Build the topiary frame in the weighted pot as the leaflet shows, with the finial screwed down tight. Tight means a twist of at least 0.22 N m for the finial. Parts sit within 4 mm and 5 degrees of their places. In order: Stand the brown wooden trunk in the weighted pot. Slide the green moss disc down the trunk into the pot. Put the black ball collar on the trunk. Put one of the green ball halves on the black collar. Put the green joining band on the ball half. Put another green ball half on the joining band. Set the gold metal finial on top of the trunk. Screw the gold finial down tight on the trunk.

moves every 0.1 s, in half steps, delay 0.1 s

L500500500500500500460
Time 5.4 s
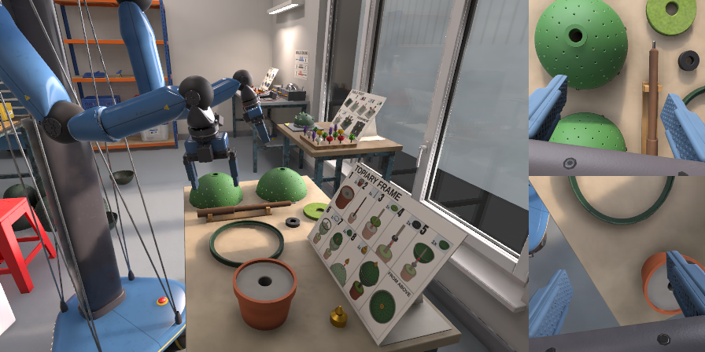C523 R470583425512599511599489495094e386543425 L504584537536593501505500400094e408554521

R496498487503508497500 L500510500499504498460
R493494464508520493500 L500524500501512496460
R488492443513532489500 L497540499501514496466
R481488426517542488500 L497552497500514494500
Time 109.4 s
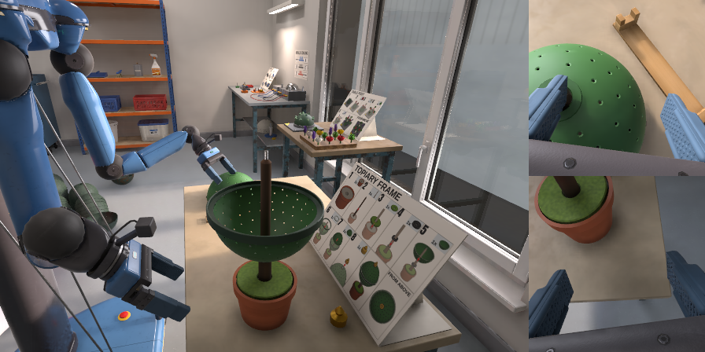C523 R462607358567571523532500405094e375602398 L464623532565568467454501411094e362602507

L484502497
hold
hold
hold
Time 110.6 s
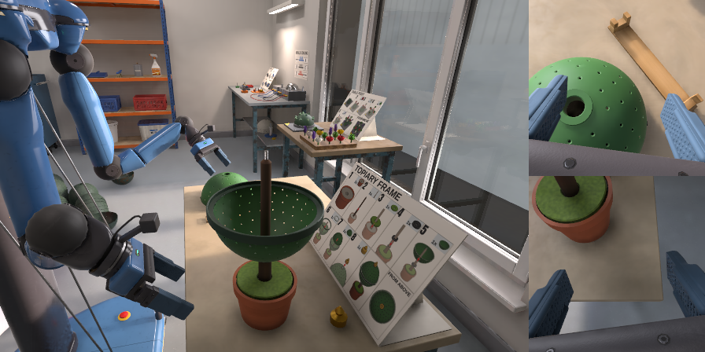C523 R464605357566572521539491408094e377602396 L460613534565569467449506414094e362602508

R562450464438446490500 L524482543539536485500
R573436466431442488500 L528486543543542482500
R581422477430440484500 L526488542545546484500
R582416487432440484500 L523488541547548483500
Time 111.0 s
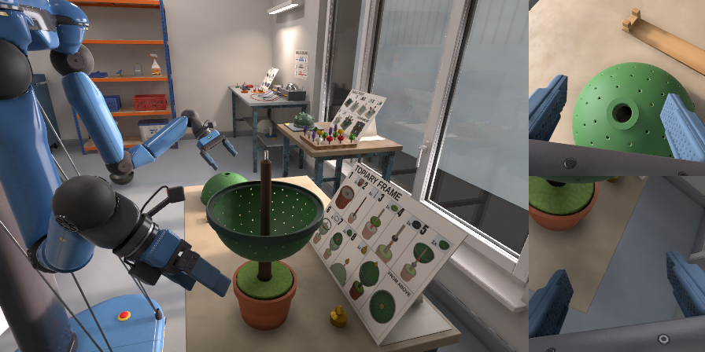C523 R479593349565575512568450446094e391600384 L465610543564571470430537439094e369600514

R582412499434442485500 L523488539545548484500
R583412512437442486500 L522490535545550484500
R584414526441442485500 L519492534546552486500
R580418540443444485500 L517492533546554486500
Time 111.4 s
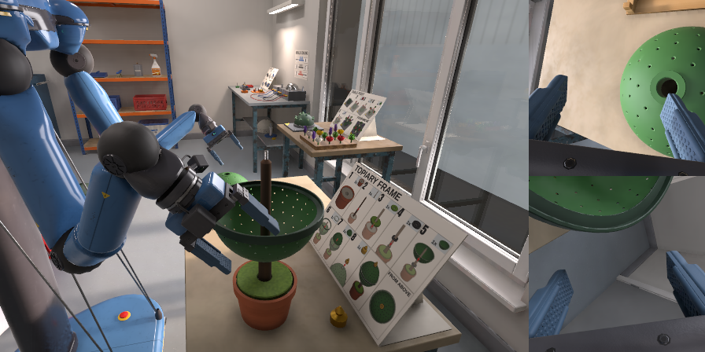C523 R497573350569572506571431511094e410593374 L470607552562573471422560486094e377597521

R576424554443444486500 L513494529544556486500
R572432568446444490500 L511498528544556488500
R568442581451444490500 L510500526546558487500
R563456593453444492500 L508502525547562489500
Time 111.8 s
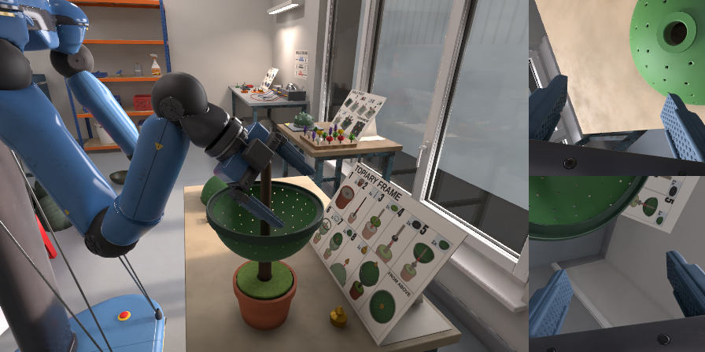C523 R514557363572568508548442566094e427584375 L473606558557577471434563540094e384594527

R553474603458446494500 L505506523543562491500
R545488610461446497500 L503510522541560491500
R536504614466448498500 L500510521540558494500
R527516617469452501500 L499512517539556496500
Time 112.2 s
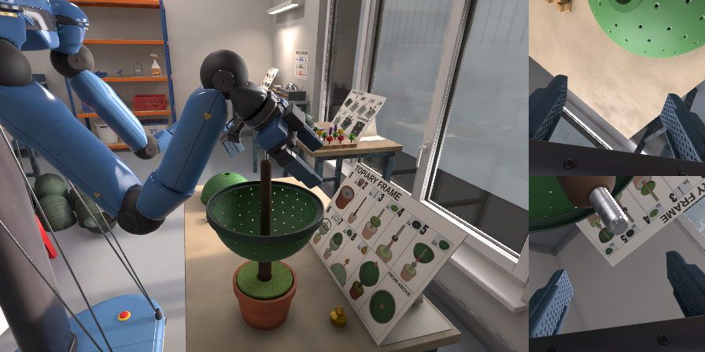C523 R526553387570570516511467594094e439577384 L474608563549583473468546583094e388590531

R516528617474454504500 L497512516534554496500
R507536615477456507500 L496514514530552497500
R498546612480458509500 L496514514529548499500
R491550612482460508500 L495514512527546500500
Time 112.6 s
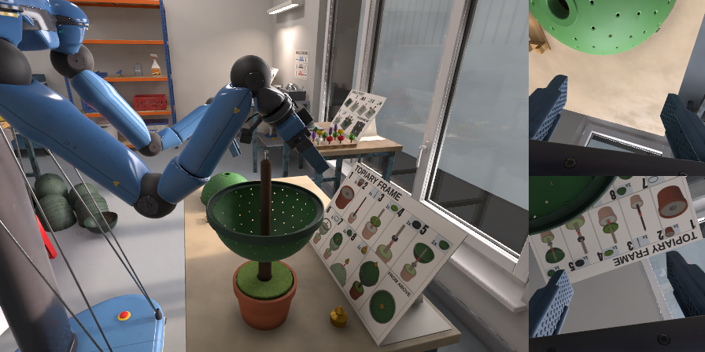C523 R529560413559577524478486597094e442575396 L474611567541588476507523597094e392588533

R484556608482464510500 L493514511525544500500
R476558604482466510500 L493514511523542501500
R469560602485466511500 L493514511521542502500
R464562599485466511500 L492514509520540502500
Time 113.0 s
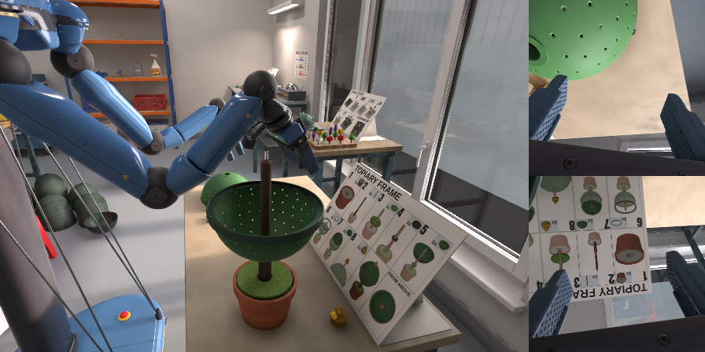C523 R525573437546585528453497588094e440576408 L472615569533592481540505592094e394587534

R459562595485468511500 L492514509518540503500
R454562592485470511500 L494514508518540505500
R449564590485470513500 L494512508518538505500
R444564587485470513500 L494512508518538503500
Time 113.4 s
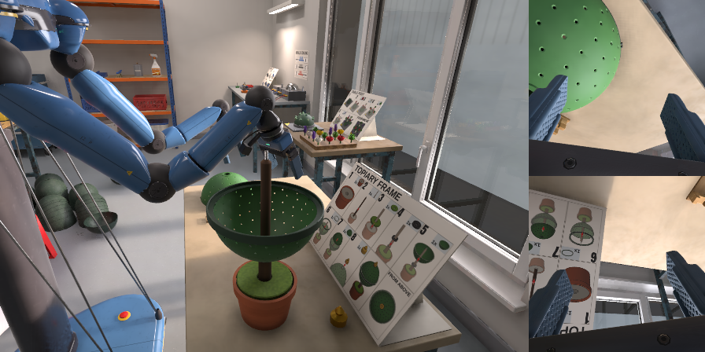C523 R516587459531591526433501574094e436577418 L471618571525596485566495575094e396586534

R438562582487472511500 L492512509516536503500
R433562580487472511500 L492512509514536504500
R430560579484472509500 L494510508514538504500
R427558575484474509500 L496510508514536504500
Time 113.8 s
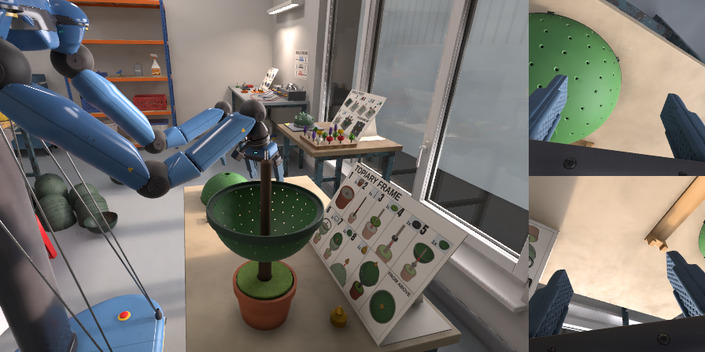C523 R502602477517596521418502557094e430579426 L470621573519598490585489552094e397585533

R424556572484474509500 L496512508514536506500
R421554569483474507500 L496512508513538507500
R416552566483474505500 L496510508512538505500
R414550565484474503500 L496510508512536505500
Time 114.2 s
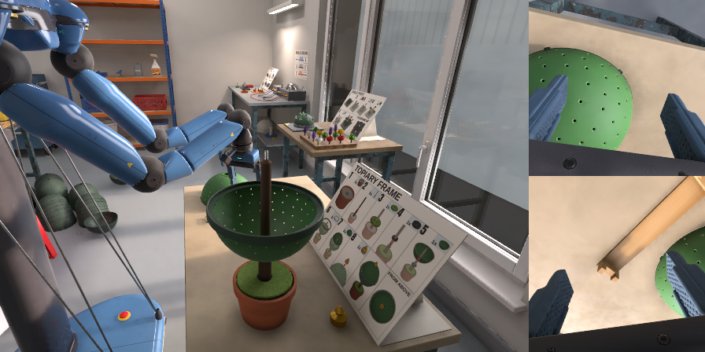C523 R485614493508599510408504539094e423579435 L469624575512599495597489524094e398584533

R411544564484474503500 L498510507512536505500
R412540561484476501500 L500508506510536505500
R424532551487480500500 L499506504508532506500
R441522540489484499500 L499504504508526504500
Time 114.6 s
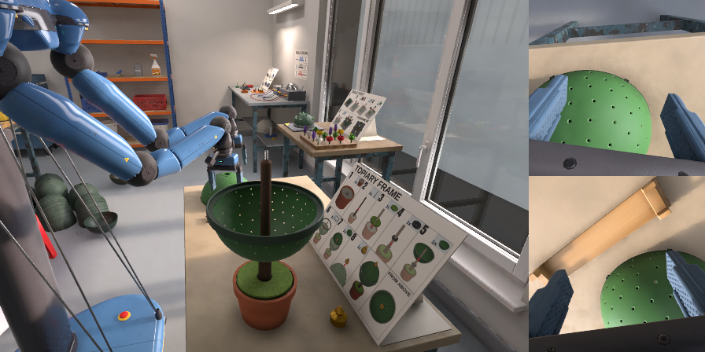C523 R465624507506600499402506520094e415579444 L468626577508600500600492495094e399584532

R467510521 L501502502
R491502505500496500500
L500500500500500500500
R502498499
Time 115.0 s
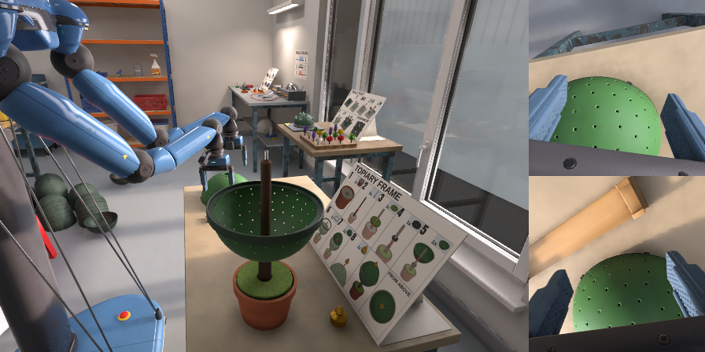C523 R459626511507600496401507513094e411578448 L468626577507600502599494487094e399584532

R500504500 L500504500
R499532503 L498532494
R498562507 L495562491
R499572509 L494574489
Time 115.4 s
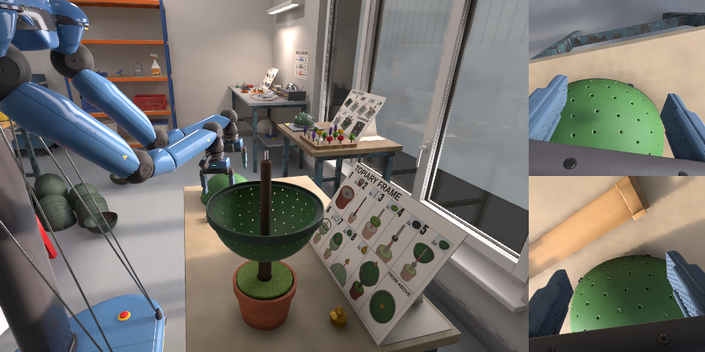C523 R459632511506600496401507513094e411578448 L468631576507600502599494487094e399584532

R499566511 L496568487501500497500
R500552513 L495552485
R500534515 L496534482
R502514518 L498514482
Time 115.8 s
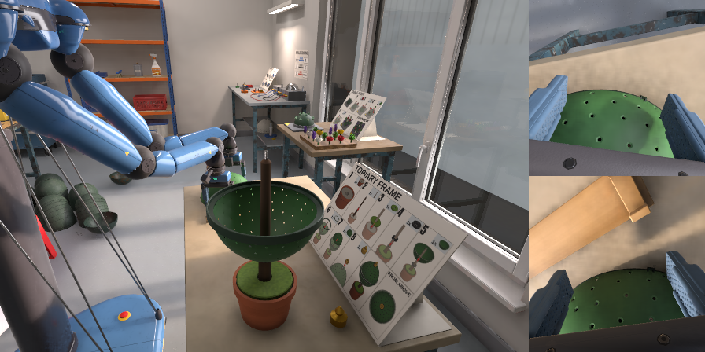C523 R459645514506600496401507514094e412576450 L467645573508600503599493487094e396587529

R502504518 L496504480
R502498518 L496500482
R500498521 L498502480
R500496521 L500502479
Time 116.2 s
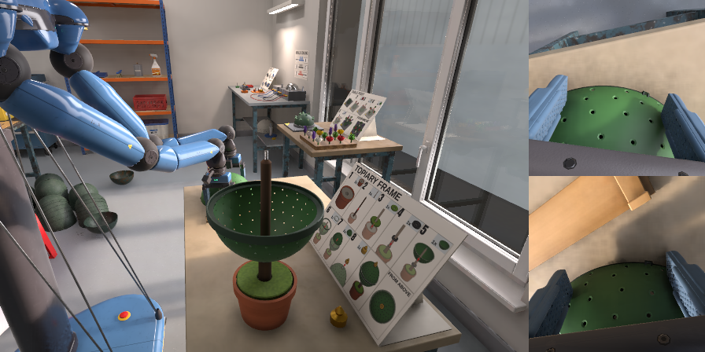C523 R460646516506600494401507513094e414571454 L467645571508600505599493486094e394589527

R500490521 L500496479
R500478521506500500500 L498486480
R500464521 L498476480
R500454521 L498466482
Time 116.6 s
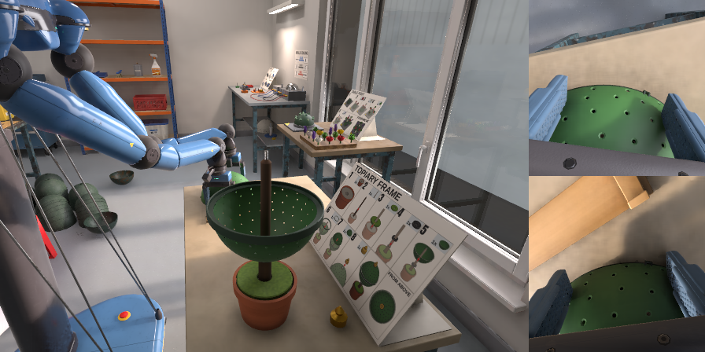C523 R460644516505600492401506514094e414570455 L467643571508599506599493485094e394589526

R500452521 L498466480
R500466521 L498480480
hold
hold
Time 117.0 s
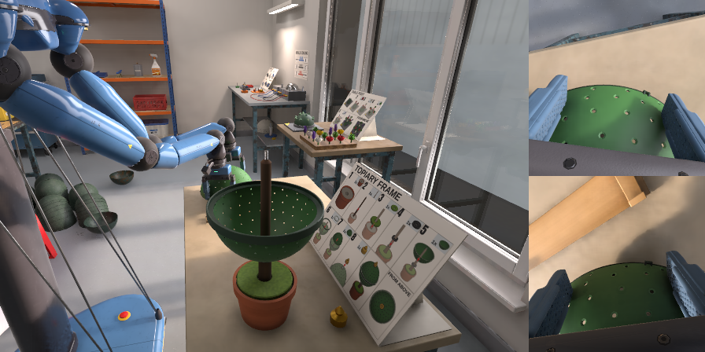C523 R460638516506599492401507514094e414571454 L467637571508599506599493485094e394589526

hold
hold
R521478506510496497500 L512492465492494500500
R543466489509492495500 L527480447491492499500
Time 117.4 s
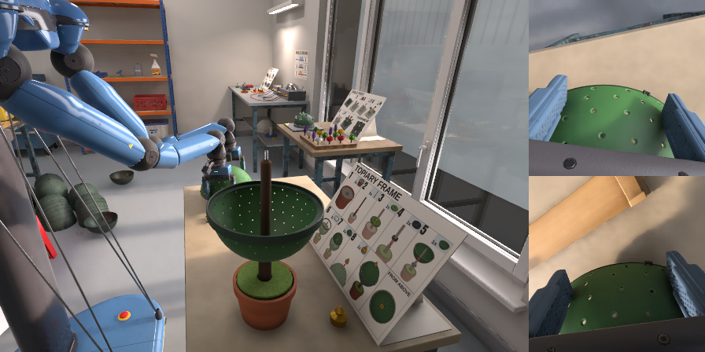C523 R460638516506599491401507513094e414571454 L467637571508599506599493486094e394589526

R559458473509490495500 L539470431491488497500
R570452461509488495500 L548464420491486497500
R572450456511488494500 L551460415491486497500
R572448456511486494500 L551458415490486495500
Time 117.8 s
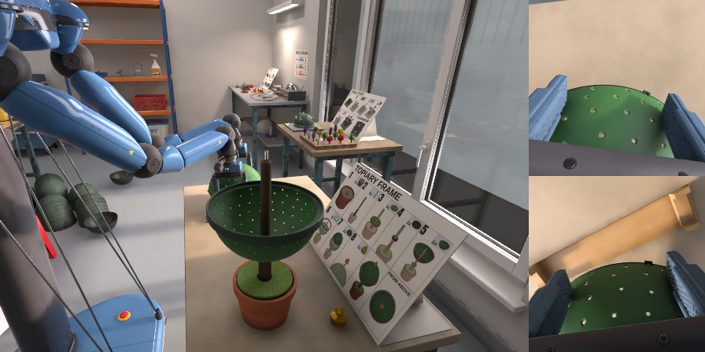C523 R474630504509599492401510505094e417574448 L476629560510599507599490494094e398588523

R572448454509486495500 L550458413492486494500
R569448453509488495500 L551456410492488494500
R567448454509488495500 L551454410491488492500
R565448452509488495500 L549454409491488492500
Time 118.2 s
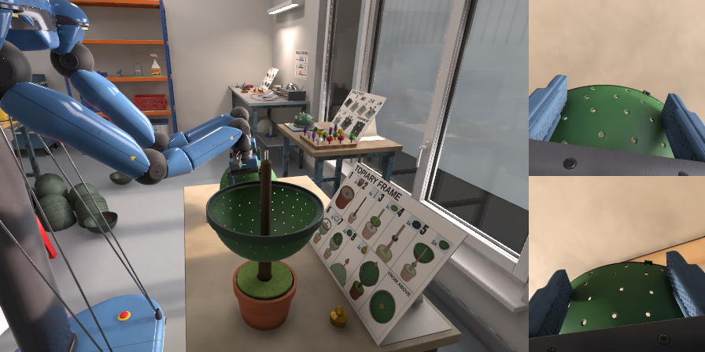C523 R490621490514599494401513495094e423576441 L487620545513599508599487504094e405585518

R564448450509486495500 L548454407491488492500
R560450452507486496500 L546454408491488492500
R551456461507490496500 L541460418491490492500
R536466476508492498500 L533468433492492494500
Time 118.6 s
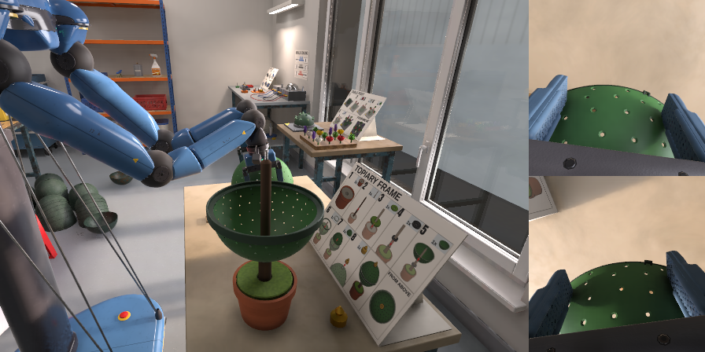C523 R505611475518598496403518486094e430575434 L496610530516598510598483514094e412581512

R517478495 L521480454
hold
L504496480492500496500
L504496480
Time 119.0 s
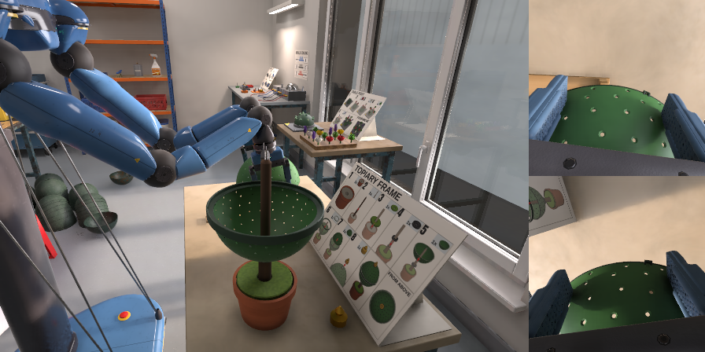C523 R509608471520598496403519483094e433573432 L499608525517598510597482516094e415578510

R493496519
R493494519 L505494477
R493486519e501490502 L504488478e499490498
R493476519e499478503 L504478480e499480498
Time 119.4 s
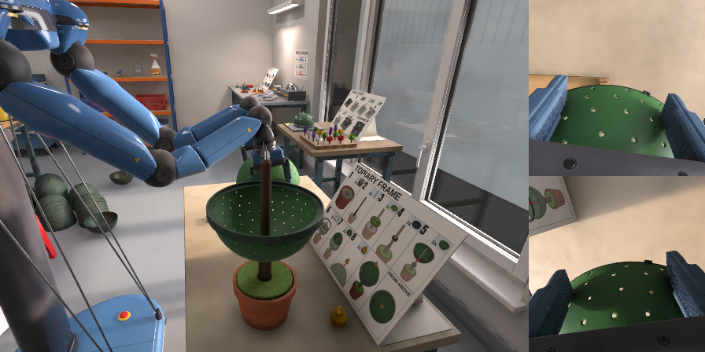C523 R509607471520598496403519483094e433573432 L499607525517598510597481516094e415578510

R491468519e499470503 L504468480e499470498
R491460519e501464502 L504460480e499464498
R493452519e501458502 L504452478e501460497
R493446519e501456504 L504446478e501458497
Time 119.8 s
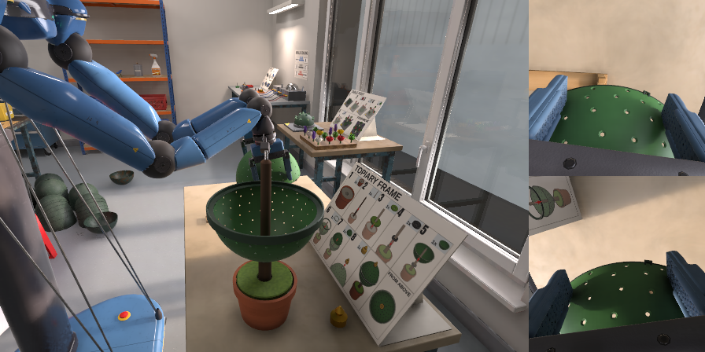C523 R509600471520598496403519483094e433567432 L499600525517598510597481516094e415572510

R493450519e501458502 L504450480e501458497
R491454519e501458502 L504456480e501460497
R491456519e499460503 L504458480e499460498
R493456519e501460502 L504456480e499460498
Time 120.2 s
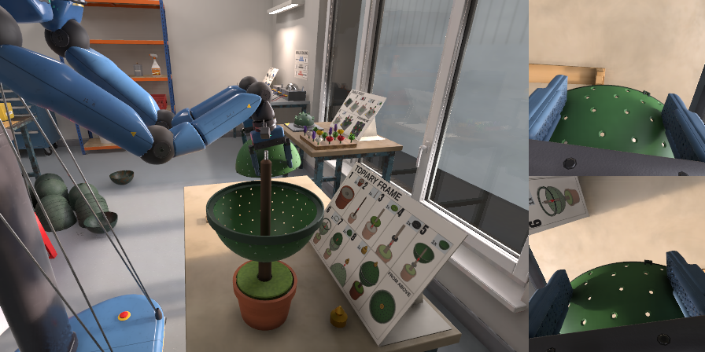C523 R509589471520598496403519483094e433558432 L499590525517598510597481516094e415563510

R493460519e501460502 L504458480e499462498
R493458519e501460502 L504456480e501460497
R493458519e499460503 L504458480e499460498
R493456519e499460503 L506456479e499460498
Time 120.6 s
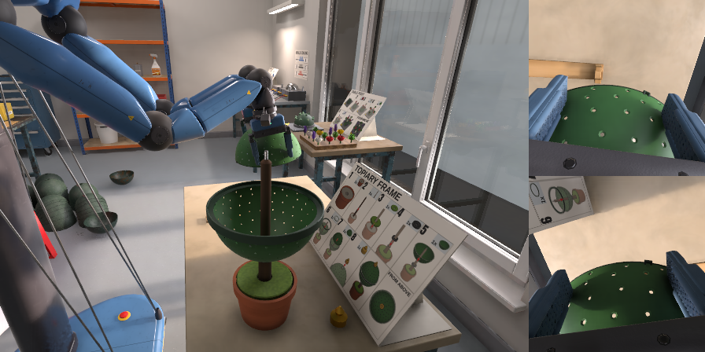C523 R509581471520598496403519483094e433549432 L499581525517598510597481516094e415554510

R493458519e499460503 L504458480e499460498
R493456519e499460503 L504456480e499460498
R491458519e499460503 L504458480e499462498
R493456519e499460503 L504458480e499462498
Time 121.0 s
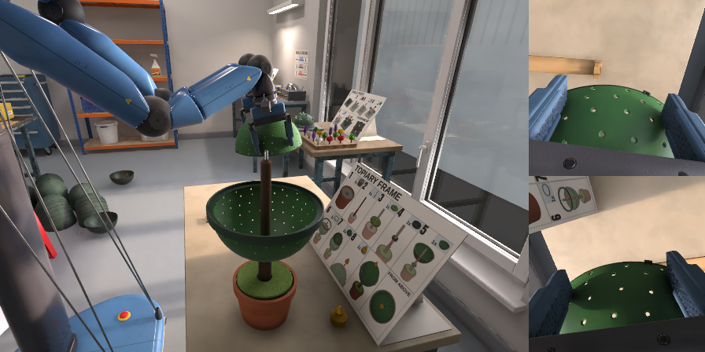C523 R509572471520598496403519483094e433540432 L499572525517598510597481516094e416545510

R493460519e498460501 L504460478e499462498
R493460519e498460501 L504460478e499460498
R491456519e499460503 L504456480e499460498
R491456519e499460503 L504458480e499460498
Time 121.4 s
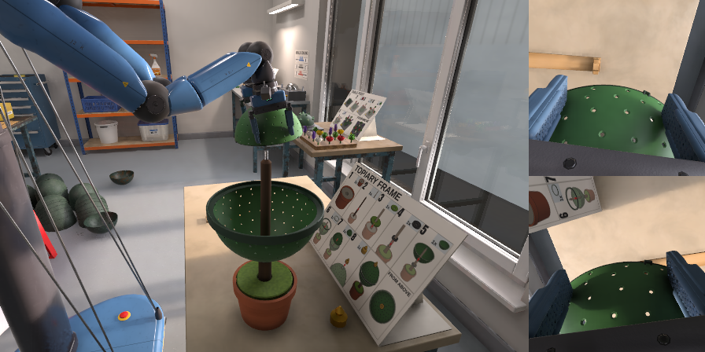C523 R509563471520598496403519483094e433531432 L499563525517598510597481517094e415536510

R493456519e501458502 L504456480e501460497
R493456519e501458502 L504456480e501460497
R493456519e501460502 L506456479e501460497
R493458519e498462501 L504460480e499462498
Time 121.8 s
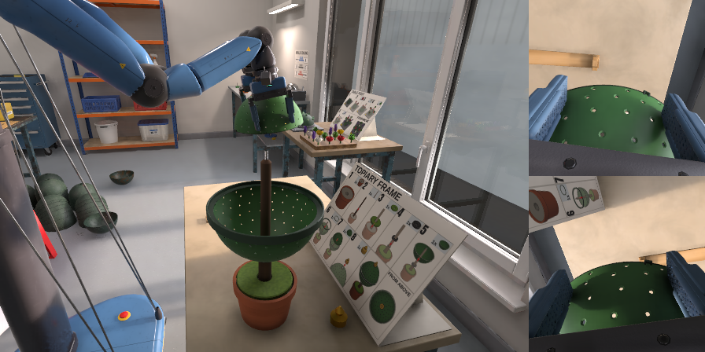C523 R509554471520598496403519483094e433522432 L499554525517598510597481516094e415527510

R493464519e498462501 L504466478e497464497
R491474519e496468499 L504474478e495468497
R491484519e498480501 L504484480e497480497
hold
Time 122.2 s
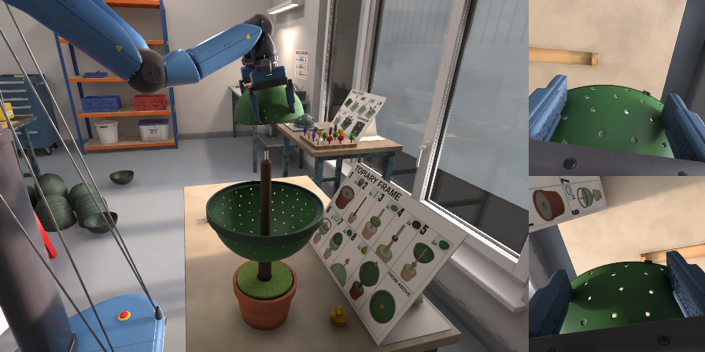C523 R509548471520598496403519483094e433514432 L499548525517598510597481516094e415519509

hold
hold
hold
B499499498
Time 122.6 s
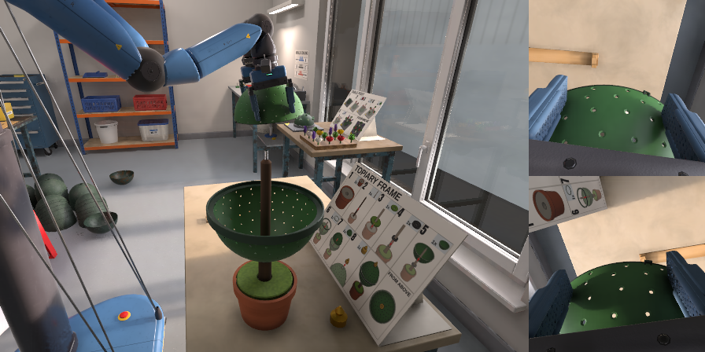C523 R509548471520598496403519483094e433514432 L499548525517598510597481516094e415518510

B498498496
B497496495
L503494476 B497495493
B496494491
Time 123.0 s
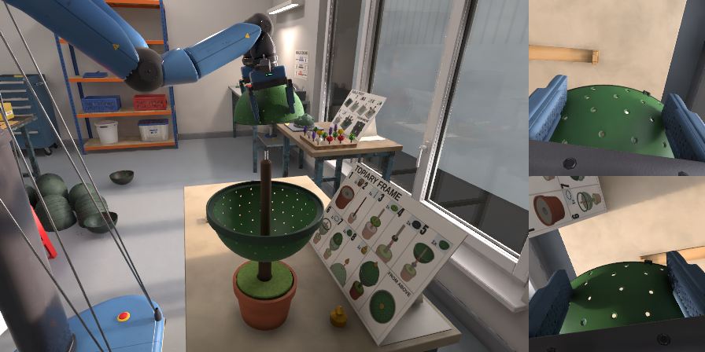C523 R509548468520598496403519485094e432514430 L500548522517598510597481515094e415518508

B495493489
B495492488
B495492488
B495492488
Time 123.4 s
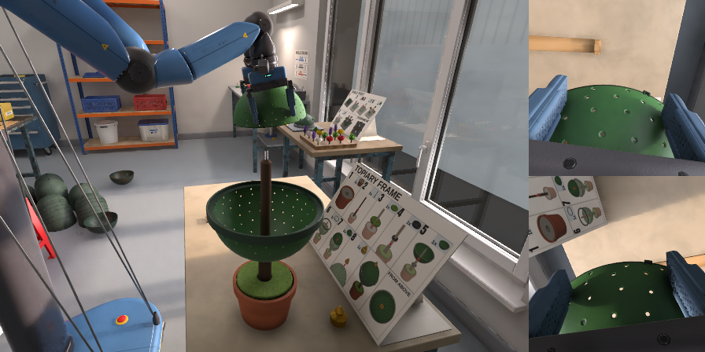C523 R508548458520598495403519488094e430514424 L501548513518598509598481512094e416518502

B494492488
B495492488
B495492489
B496493490
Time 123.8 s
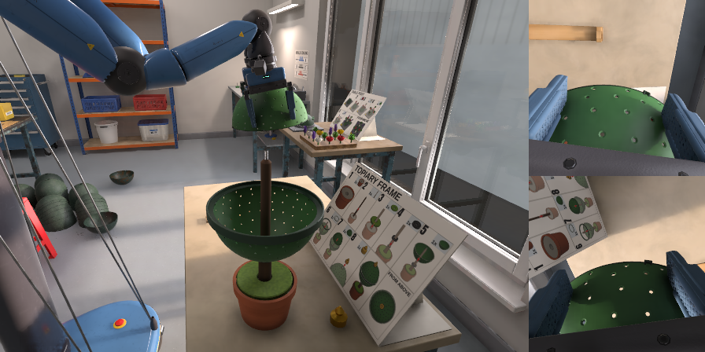C523 R507548448520598494402519492094e428514417 L502548503518598509598481508094e416518495

B496494491
B497496493
B498497495
B499498497
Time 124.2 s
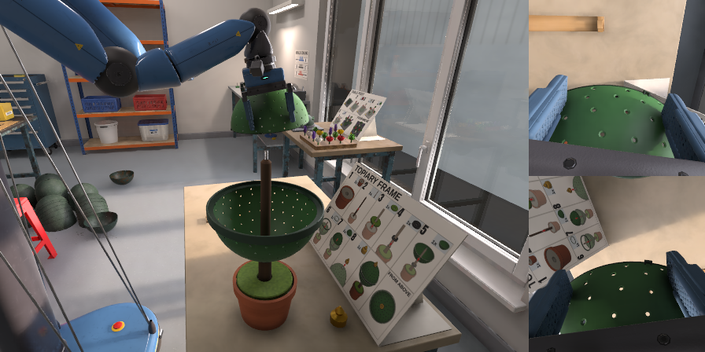C523 R506548441519598494402519494094e426514411 L502547496518598508598481506094e417518490

hold
B499498498
B497496495
B496495492
